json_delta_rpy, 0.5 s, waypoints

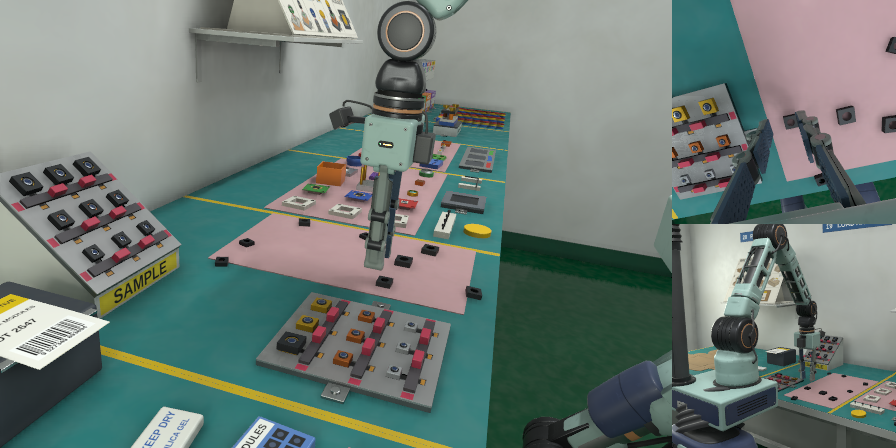R 467 58 58, 1 1 -100, 2 -100 -1, 35. Base. Camera 330 708 330, 28 -90 -34, -94 -32 8

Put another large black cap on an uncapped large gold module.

{"arm": {"position": {"x": -19.2, "y": -90.0, "z": -12.6}, "rotation": {"roll": -0.3, "pitch": 0.2, "yaw": -0.1}}, "base": {"forward": -0.1, "left": -0.1, "turn_left": 0.0}}
